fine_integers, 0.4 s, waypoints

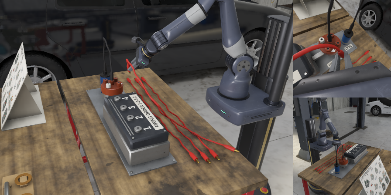R 533 -239 203, 45 -50 -74, -37 -86 36, 15. Base. Camera 1002 1025 779, -36 -80 -49, -92 39 3
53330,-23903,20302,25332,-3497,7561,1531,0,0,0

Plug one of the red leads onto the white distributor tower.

60736,-20108,21261,25803,-7847,10537,48,3,3,0
